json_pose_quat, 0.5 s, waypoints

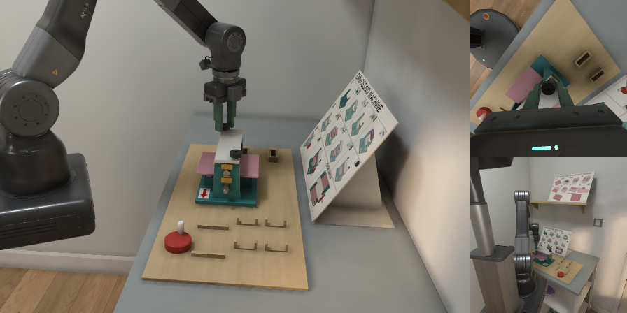R 531 81 152, 0 0 -100, 91 42 1, 33. Base. Camera 153 -971 600, 33 84 -44, 94 -35 3
{"arm": {"position": [0.531, 0.081, 0.152], "rotation": [0.001, 0.537, 0.843, 0.003], "gripper": 0.033}, "base": [0.000, 0.000, 0.000]}

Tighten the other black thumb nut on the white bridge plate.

{"arm": {"position": [0.530, 0.081, 0.152], "rotation": [-0.001, 0.048, 0.999, 0.002]}}
